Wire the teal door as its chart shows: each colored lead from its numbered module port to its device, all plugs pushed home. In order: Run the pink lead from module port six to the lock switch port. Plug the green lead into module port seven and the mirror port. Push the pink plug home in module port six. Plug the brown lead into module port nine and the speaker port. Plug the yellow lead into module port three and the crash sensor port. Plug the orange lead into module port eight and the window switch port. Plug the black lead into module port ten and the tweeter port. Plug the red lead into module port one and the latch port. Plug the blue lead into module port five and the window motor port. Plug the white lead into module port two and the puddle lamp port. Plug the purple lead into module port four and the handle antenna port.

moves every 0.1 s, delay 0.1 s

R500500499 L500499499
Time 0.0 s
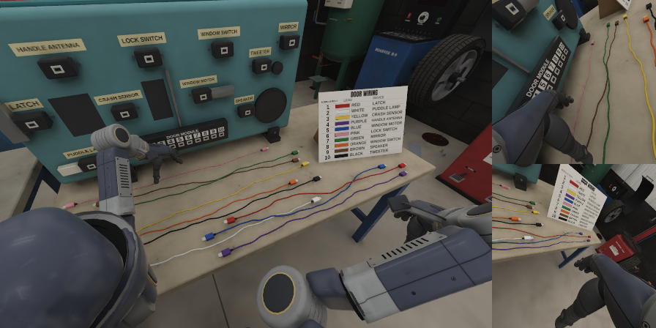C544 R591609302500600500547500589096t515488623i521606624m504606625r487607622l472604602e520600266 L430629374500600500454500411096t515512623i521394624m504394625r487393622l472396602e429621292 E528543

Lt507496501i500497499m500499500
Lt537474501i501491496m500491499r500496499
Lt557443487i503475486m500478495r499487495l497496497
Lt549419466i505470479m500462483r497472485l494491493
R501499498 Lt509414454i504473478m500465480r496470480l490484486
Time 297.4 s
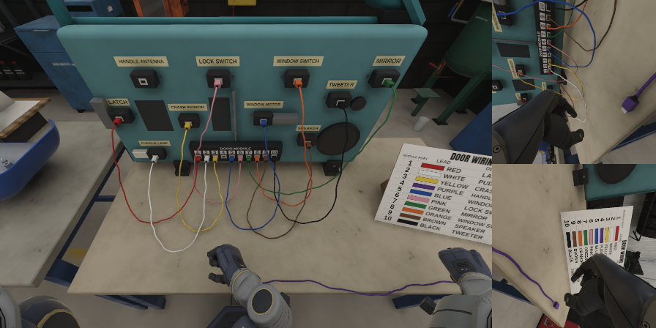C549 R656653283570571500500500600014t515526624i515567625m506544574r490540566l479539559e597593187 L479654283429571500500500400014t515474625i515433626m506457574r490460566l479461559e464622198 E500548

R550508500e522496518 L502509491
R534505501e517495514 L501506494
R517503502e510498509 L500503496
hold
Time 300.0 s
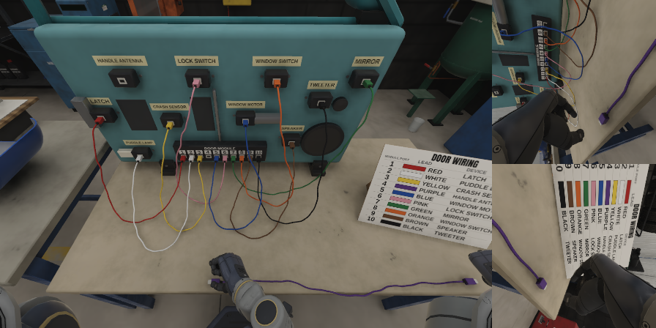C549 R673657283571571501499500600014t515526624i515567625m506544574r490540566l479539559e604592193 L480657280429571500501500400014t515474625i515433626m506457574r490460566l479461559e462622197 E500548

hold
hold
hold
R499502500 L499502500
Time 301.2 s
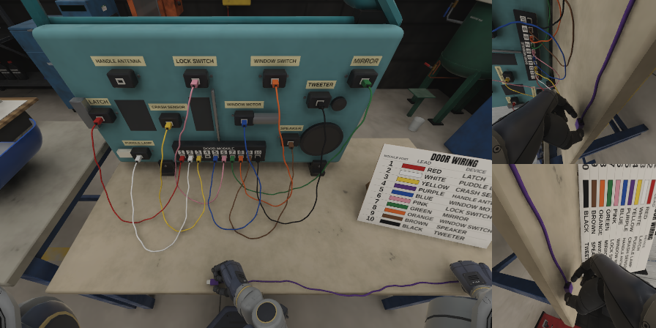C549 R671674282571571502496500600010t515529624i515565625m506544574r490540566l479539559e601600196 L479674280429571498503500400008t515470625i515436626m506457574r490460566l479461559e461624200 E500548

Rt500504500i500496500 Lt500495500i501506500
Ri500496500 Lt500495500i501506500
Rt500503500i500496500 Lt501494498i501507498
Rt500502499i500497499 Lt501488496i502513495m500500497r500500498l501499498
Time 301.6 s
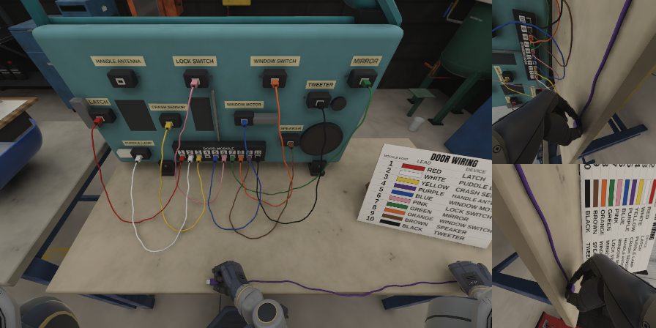C549 R671674282571571502496500600006t515532624i515561626m506544574r490540566l479539559e601601196 L480674280429571498503500400004t515468625i515439626m506457574r490460566l479461559e461624200 E500548

Rt501509497i502491497m500500498r500500497l500501498 Lt502482493i503518492r500500497
Rt502515495i503485494m500500497l501500497 Lt501488496i502512496m500500497r500500497l501500497
Rt502516495m500500497r500500497l501501497 Lt501493498i501507498m500500497r500500497l500500498
Ri502485495m500500497r500500497l501501497 L499500500m500500497r500500497l500500498
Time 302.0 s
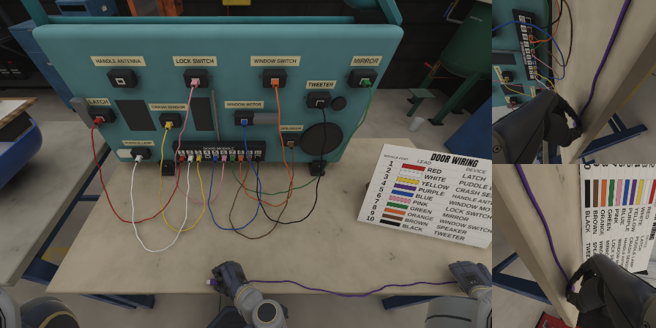C549 R671674281571571502497500600004t515533624i516559625m506544571r490540563l479539557e601600196 L479674280429571498503500400004t515467624i516440626m506456570r490460562l479461556e461624200 E500548

R500499500m500500497r500500497 Lm500500497r500500497l500500498
Rt502516495m500500497r500500497l500500498 Lm500500497r500500497l500499498
R500498499m500500497r500500497l500500498
Lm500500497r500499498l500499498
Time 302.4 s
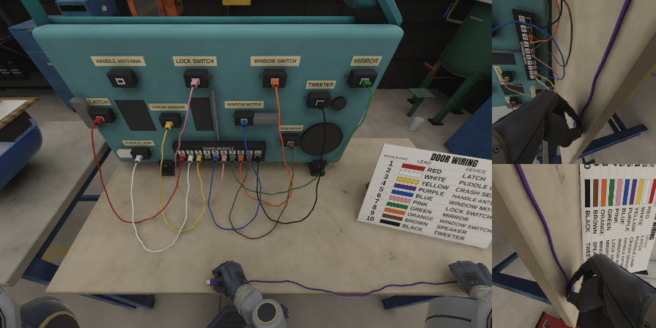C549 R671674281571571502496500600004t515533624i516560625m506544568r490540560l479540554e601600196 L479674280429571498503500400004t515468624i516440626m506456567r490460559l479460554e461624200 E500548

R499499500m500500497r500501497l500501498
hold
R498497500m500500497 L499498500m500499499r499499499l500499499
R498493500r499501499l500501499 L500495500
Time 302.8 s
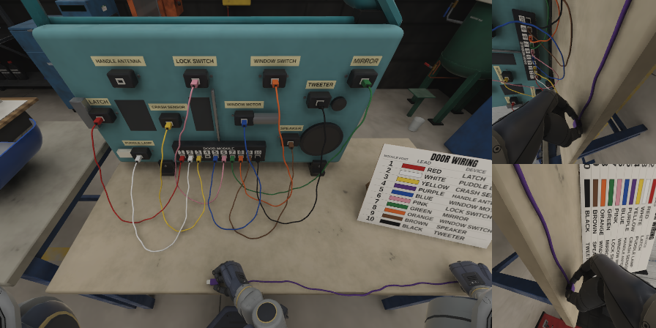C549 R671674281571571502496500600004t515533624i516560625m506544565r490541557l479541552e601600196 L479674280429571498503500400004t515468624i516440626m507456564r490459557l478459552e461624200 E500548

R494488503 L500489504
R488482509 L499482510r500498499
R479477517 L497477518500501500500
R470475523500499500500 L495475526500502500500
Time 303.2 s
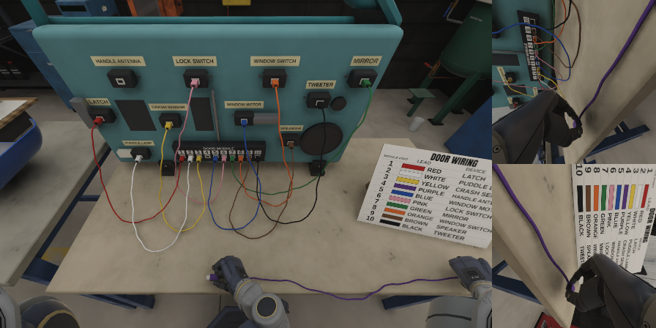C549 R666667285570571503496500600004t515533624i516560625m506544563r490542556l478542551e598601194 L479667284429571499502500400005t515468624i516440626m507455564r490457556l478458552e463624202 E500548

R462475526500498500500 L493474529500505500500
R456478524500497500500 L491475528500509500500
R452480521500495500500 L490476524500512500500t501491497i501508497e494503504
R449482518500493500500 L489476521500514500500t501490497i501510497m500500499e491502500
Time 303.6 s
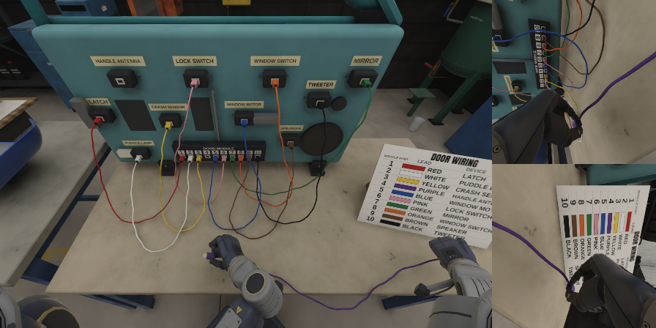C549 R648657296570571506491500600004t515533624i516560625m506544563r490542556l478542551e591608194 L476656296430571506490500400005t515467624i516440626m507455564r490457556l478458552e463626205 E500548

R447484515500492500500 L488476517501515500500t502488496i502512496e489501497
R446486513500490500500 L487477515501515500500t501487496i502513495l500500499e489500495
R445487512500489500500 L486477513500515500500t502485495i503515494
R445488511500488500500 L485478512500514500500t502483495i503517494
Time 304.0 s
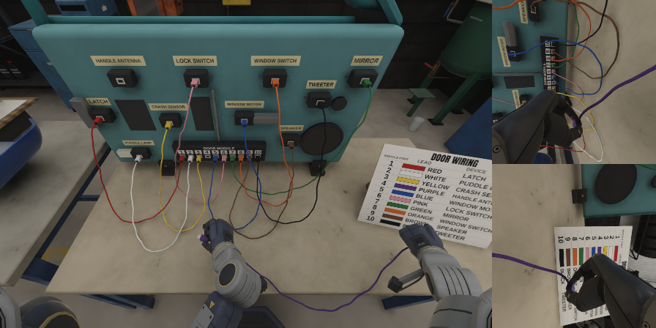C549 R625650302569570516477500597004t515533624i516560625m506544563r490542556l478542551e585611193 L471646304433571522468500405004t515467624i516440625m507455563r490457556l478458551e458626204 E500548

R444489509500488500500 L485479511500514499500i503516494
R444490507500488500500 L485478510500514499500
R444490507500488500500 L484478509501514500500
R444491507499488501500 L483478508501514501500
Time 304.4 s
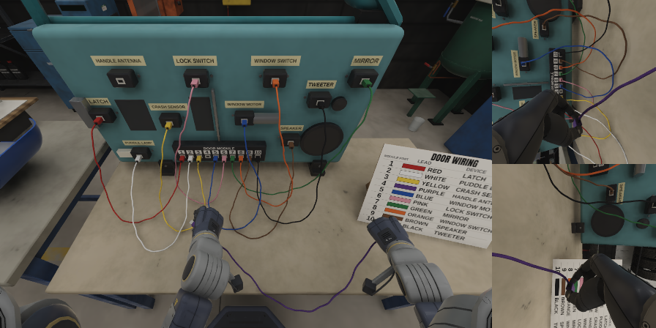C549 R600646306565570529460500592004t515533624i516560625m506544563r490542556l478542551e582611191 L465636310439571536449500414004t515467624i517440625m507455563r490457556l478458551e456626202 E500548

R444491507499489501500 L483478507500514500500
R444492506500489500500 L483478507500514500500
R444492505500488500500 L482478507500515500500
R444492504500488501500 L482478506500515500500
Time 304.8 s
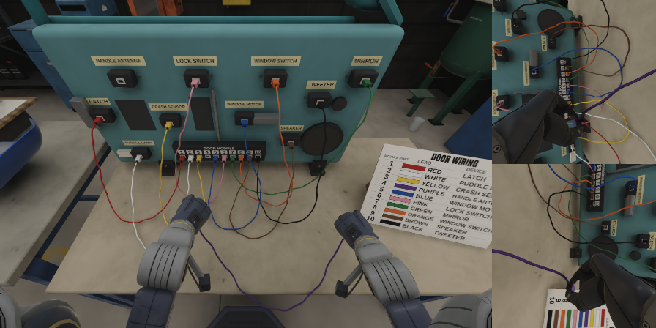C549 R576642309559570539445500583004t515533624i516560625m506544563r490542556l478542551e581615195 L458627313448571548432500427004t515467624i517440625m507455563r490457556l478458551e455628206 E500548

R444493504500488501500 L482478506500515500500
R444493504500487500500 L482478505500515500500
R443494504500487500500 L481477505500515500500
R444494503500487500500e498516529 L481477505500516500500
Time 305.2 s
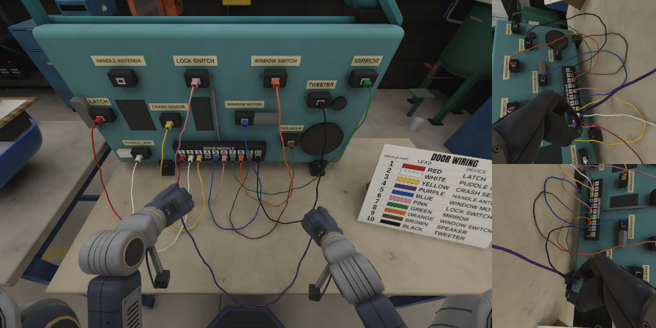C549 R551639311551570550430500572004t515533624i516560625m506544563r490542556l478542551e580621204 L450617316460570559417500444004t515467624i517440625m507455563r490457556l478458551e454633221 E500548

R444494503500486500500 L480477505499517499500
R444494503500486501500 L479477505499517499500
R444494503499485501500 L478476505499518500500
R445494502500485500500 L478476504499518500500
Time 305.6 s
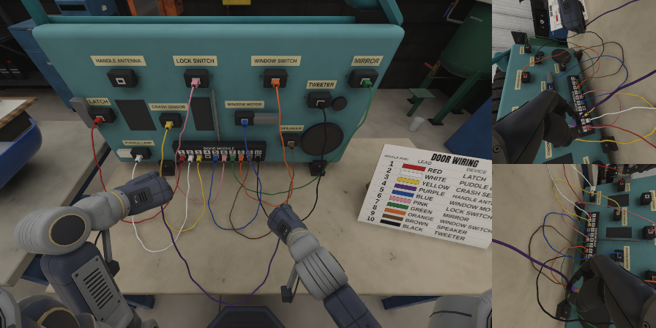C549 R526637313539571559417500555004t515533624i516560625m506544563r490542556l478542551e575629217 L442607319477570567406500467004t515467624i517440625m507455563r490457556l478458551e443634246 E500548

R447495502500484500500 L477476504500518500500e457484543
R448496502500483500500 L477475505500518500500e452480532
R450496503500483501500 L477475505499516500500e448476521
R451496504500482501500 L477475505499512500500e451475513
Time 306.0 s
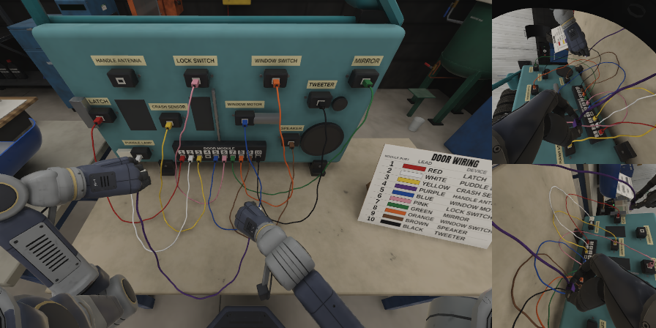C549 R503635315524571567406501533004t515533624i516560625m506544563r490542556l478542551e565634228 L433596321495570571400500493004t515467624i517440625m507455563r490457556l478458551e423626260 E500548

R452496505500481501500 L477473506500507500500t503484494e456474509
R452497507500482501500 L477471509500503500500t503489496i501511496e458472506
R452499512500484501500 L476470514500501499500t502493498i500507498e458468503
R453500519500488500500 L474468520e458462500
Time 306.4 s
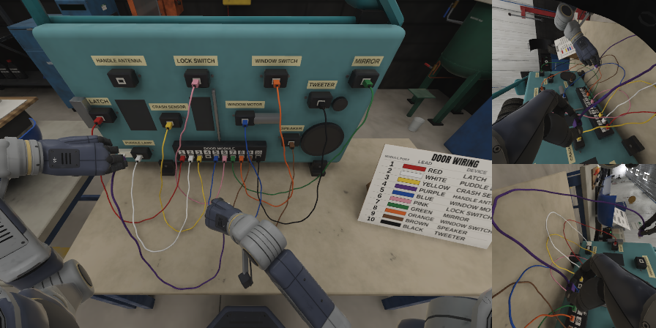C549 R480634319506571571400500507004t515533624i516560625m506544563r490542556l478542551e552635239 L422584325500571571400500500004t516467624i516440625m507455563r490457556l478458551e404613263 E500548

R459502528500492500500 L475469527500500500500t501492498i501508498e460457500
R467505536500496501500 L478472534t501490497i501510497e465455501
R478508544 L484476541t501488497i502512496e476459508
R488509551 L489481545t501487496i502514495e489466519
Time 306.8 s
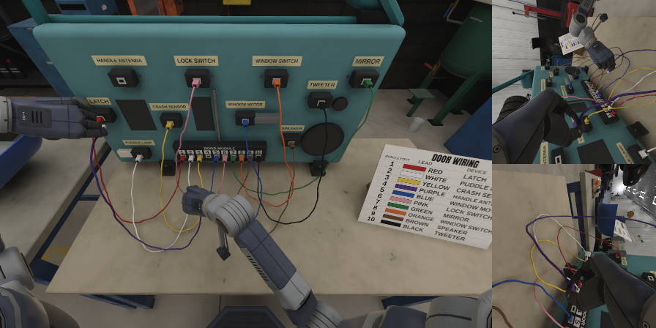C549 R465637334500571571400501500004t515533624i516560625m506544563r490542556l478542551e539632251 L412572340500571570400501500004t516467624i516440625m507455563r490457556l478458551e389594264 E500548

R495510555 L495486547t501485495i502515494e499473526
R499511556 L498490547t501484495i503517494
R501511554 L500493544i503516494
R502510550 L502495539
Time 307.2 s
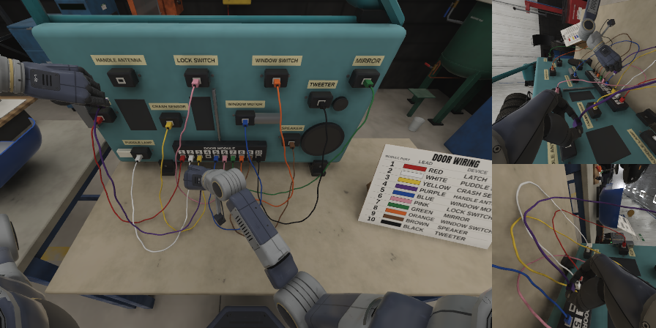C549 R462641357500571570400501500004t515533624i516560625m506544563r490542556l478542551e530626264 L409567360501571570400501500004t516467624i516440625m507455563r490457556l478458551e390582276 E500548

R503508541 L502496531t501484494
R503505529 L502497522
R503503516 L502498512t501486496i502514495
R503501506 Lt501492498i501509497r500500499
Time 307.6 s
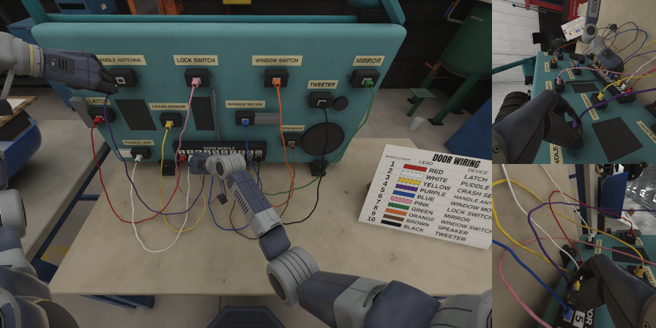C549 R462644371500571570400500500004t515533624i516560625m506544563r490542556l478542551e527620272 L409566371500571570400501500004t516467624i516440625m507455563r490457556l478458551e393577282 E500548

L502498499t500494499i500507498
Lr499500500
Lt500492498i501507498r500500501l501500501
hold
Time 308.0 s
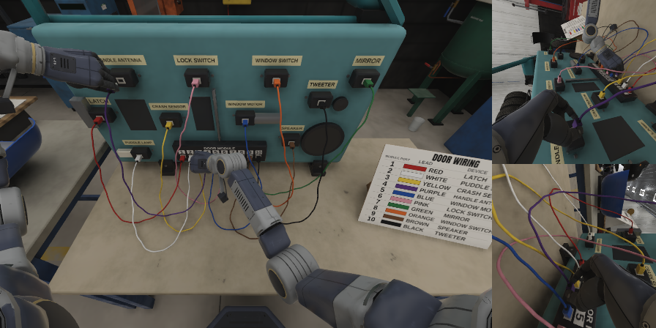C549 R463644371500571571400500500004t515533624i516560625m506544563r490542556l478542551e527620273 L409566371500571571400500500005t516468625i516440625m507455563r490457556l478458551e393577282 E500548

hold
R502499498 L504499498
R502499498
hold
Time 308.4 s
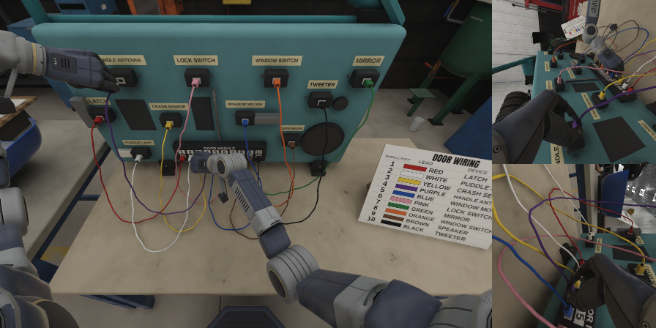C549 R463644371500571571400500500004t515533624i516560625m506544563r490542556l478542551e528620273 L410566371500571571400500500005t515468625i516440625m507455563r490457557l478458551e393577282 E500548

hold
hold
hold
hold
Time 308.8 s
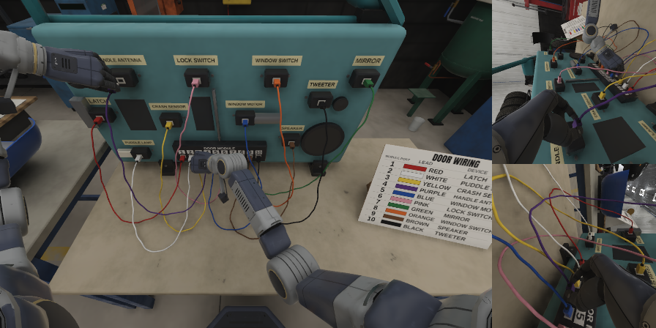C549 R463644371500571571400500500004t515533624i516560625m506544563r490542556l478542551e528620273 L410566371500571571400500500005t515468625i516440625m507455563r490457557l478458551e393577282 E500548

hold
hold
hold
hold
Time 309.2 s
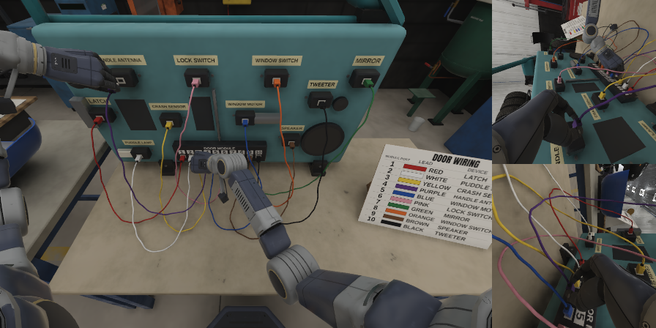C549 R463644371500571571400500500004t515533624i516560625m506544563r490542556l478542551e528620273 L410566371500571571400500500005t515468625i516440625m507455563r490457557l478458551e393577282 E500548

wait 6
R501500503500501500500 L502497502496500503500
R501501506499501500500 L503496505492500505500
R501500508499501500500 L503497507494500504500t500491497i501508497
R501500508 L502498507t500492498i501508498
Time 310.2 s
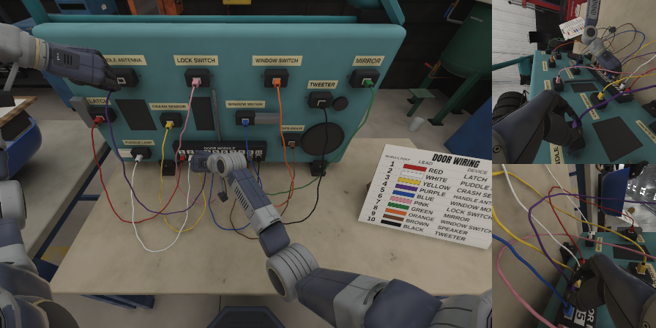C549 R463645373501571570400500501004t515533624i516560625m506544563r490542556l478542551e527619275 L411565373497576565400496500005t515468625i516440625m507455563r490457557l478458551e394571286 E500548

R501499508 L501499507
R501498508 L501499507m500500501
R501499508 L501499508
R501499507 L502498507
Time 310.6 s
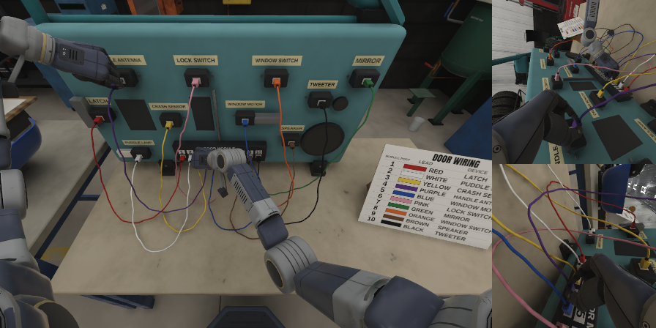C549 R463645377501572570400500501004t516533624i516560625m506544563r490542556l478542551e526616278 L411565377497576565400496500005t515467624i515440626m507455563r490457557l478458551e396569288 E500548

hold
R503499505 L502500502
Lt501490497i502511497m500500499
Lt500488496i502512496r500500499
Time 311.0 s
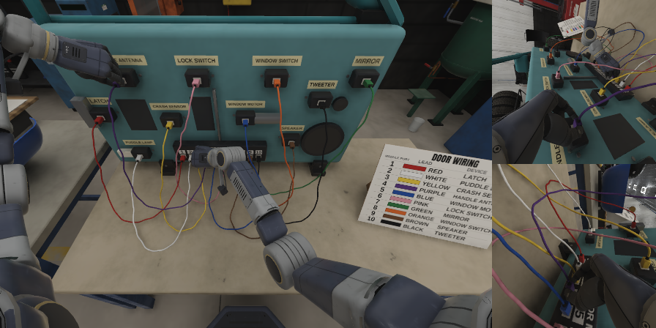C549 R462644378501572570400501501003t518534624i516560625m506544563r490542556l478542551e526615279 L411565379497576565400496500004t516467625i515440626m507455564r490457557l478458551e397568290 E500548

Rt498514496i503484494m500501499r500501499 Lt500486495i502514495
Lt500485495i502515494l500500499
Lt500483494i503517493
Li503516494
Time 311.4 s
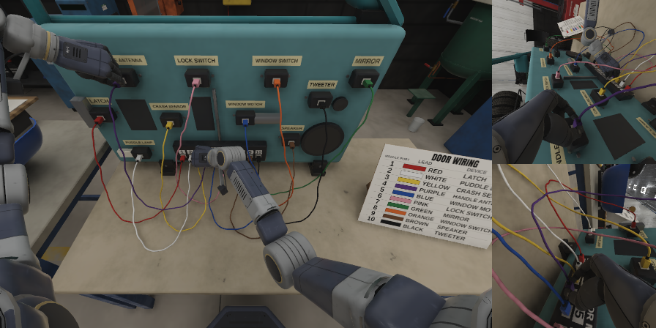C549 R462644379501572570400501501004t519534624i517561625m506545563r490543556l478542551e526615279 L411565379497576565400496500004t516467624i516441625m507455563r490457556l478458551e397568290 E500548

Rt496513495
hold
hold
R505498505497496498500t497516494i502480491 L501500501t500480493i503519492
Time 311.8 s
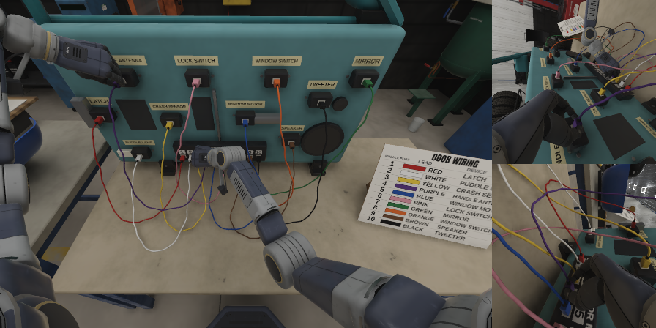C549 R462644379501572570400500501004t519534623i517560625m506545563r490543556l478542551e526615279 L411565379497576565400496500004t516467624i516441625m507455563r490457556l478458551e397568290 E500548

R506497507495492497500t498525490i503472486 L501501502501501500500t502472488i505527487l500500501
R507497509496494498500t498526489i504471486 L501501505t502471487i505528486
R506498511499498499500 L501502507t502470487i505529486
R505498512 L501502509
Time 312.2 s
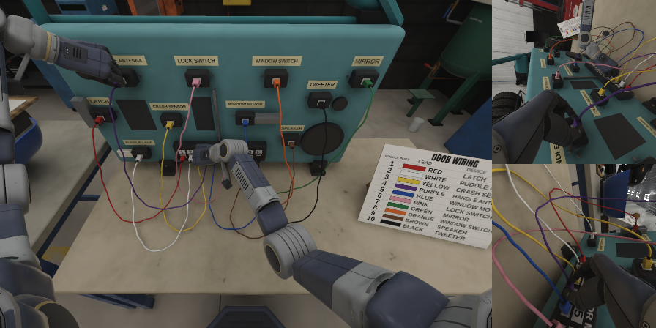C549 R463644379498576565400503493003t519535623i517560625m506545563r490543556l478542551e525611285 L411565380497576565400496501003t516466624i516441625m507455563r490457556l478458551e397568291 E500548

R506499514t499526488 L500502510
R506499514 L500502510
R507500514 L501502510
R507501513501501499500 L500503509501499502500
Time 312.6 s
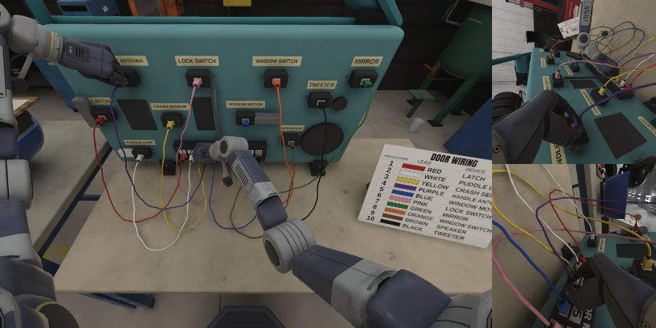C549 R463643381498576565400504492001t522538622i516562626m506545562r490543556l478542551e525610287 L411565382498576565400496502003t517466624i517441625m507455563r490457556l478458551e398567293 E500548

R507502512501501498500 L500503509501499503500
R506503510501501499500t494519492 L500503508500499501500e499497499
R505503508501501501500t493514494 L500503508500500498500
R504502507 L501502506
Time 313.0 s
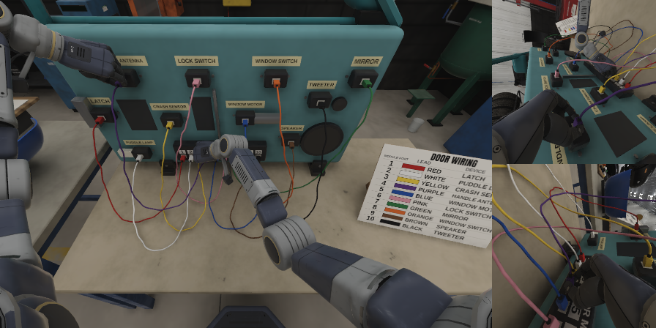C549 R463644382498576565400505492000t525544619i515563626m507545562r490543556l478542551e525609287 L410566382497576565400494501003t518466624i517441625m507455563r490457556l478458551e398566292 E500548

R503500505t491513495i506467484 L502501505
Ri506468485 L502501505501499500500
hold
hold
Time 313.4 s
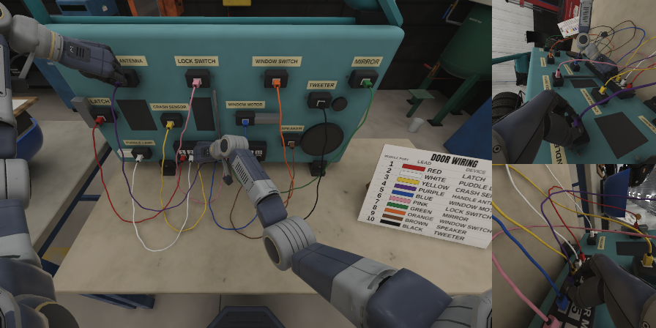C549 R463644382498576565400504492000t526543620i515563626m507545562r490543556l478542551e525609287 L411566382498575566400496501003t517466624i517441625m507455563r490457556l478458551e398567292 E500548

hold
Rt489515494
L501501504
R504500502 L501500501
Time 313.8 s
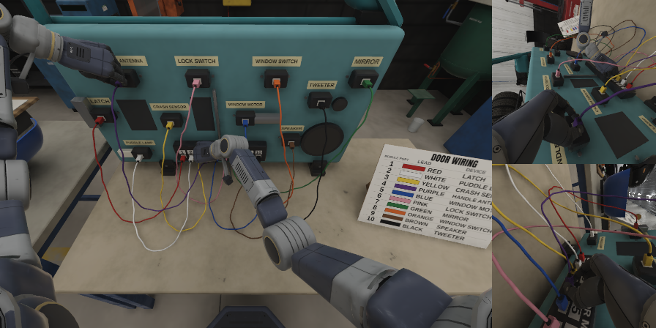C549 R463644382498576565400504492000t526543621i515563626m507545562r490543556l478542551e525609287 L411566382498575566400496501003t517466624i517441625m507455563r490457556l478458551e398567292 E500548

R503500500 L502499498
R502500499t488517492i506467484 L502498497
R502499498 L502498496
Lt503470487l501500499
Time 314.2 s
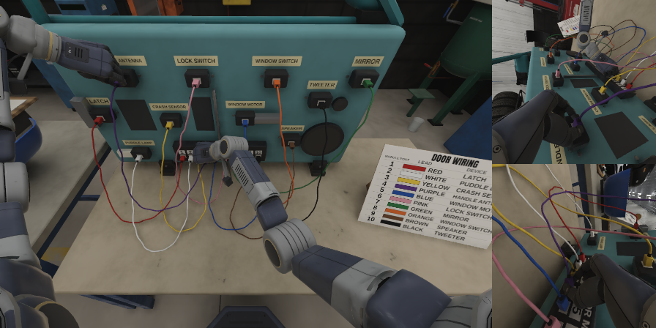C549 R463644380498576565400504493000t524540622i515563626m507545562r490543556l478542551e526611284 L411566380497575566400496501003t516466624i516441625m507455563r490457556l478458551e397568289 E500548

Rt491521491
hold
hold
R502499497 L502498499
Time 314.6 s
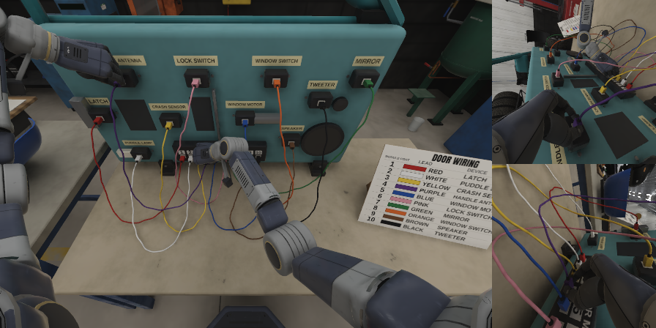C549 R463644379498576565400504493001t522537623i516562626m507545562r490543556l478542551e526611283 L411566380497575566400496501003t516466624i516441625m507455563r490457556l478458551e397568289 E500548

R502499494501499500500 L502499501
R501498492500494498500t494525489i505469485e498499499 Lt503473489i504526488m500499500
R501497491500490495500 Lt502477491i503522491
R501498494500492496500t503526488i505470485 Lt503474489i504525489
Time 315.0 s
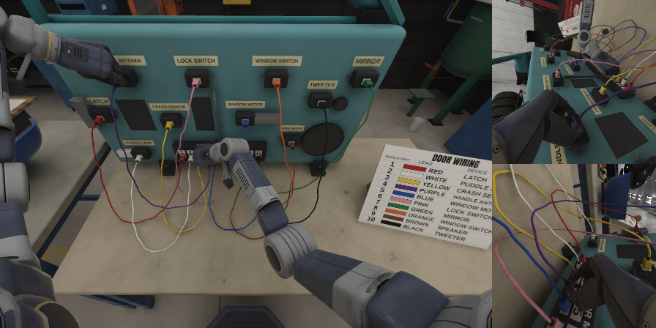C549 R463643377496576565401506487003t513536623i516562626m507545562r490543556l478542551e525612283 L411566380497575566400496501003t517466624i517441625m507455563r490457556l478458551e397567289 E500548

Lt503471488i503528487
Rt507526488 Lt502470487i503529486
hold
Rt507527487i506471486
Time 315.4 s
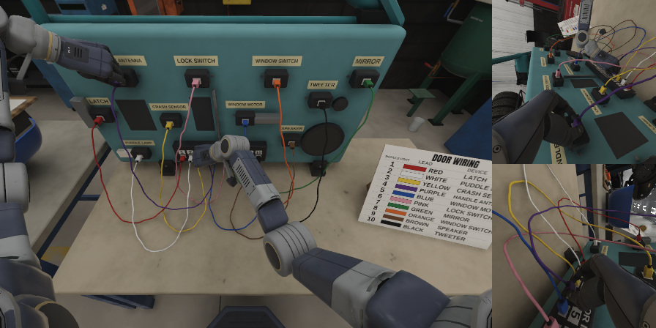C549 R463643376495576565402509482003t514535623i515561625m507545562r490543556l478542551e526612283 L411566380498575566400496501003t517466624i516441625m507455563r490457556l478458551e397567289 E500548

hold
hold
hold
hold
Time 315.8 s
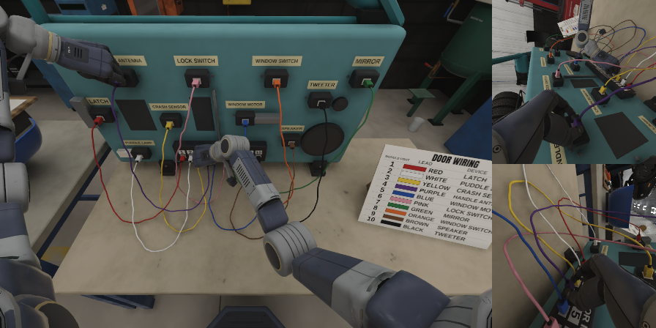C549 R463643377495576565402509482002t518536623i515561625m507545562r490543556l478542551e526612283 L411566380498575566400496501003t517466624i516441625m507455563r490457556l478458551e397567289 E500548

hold
hold
hold
hold
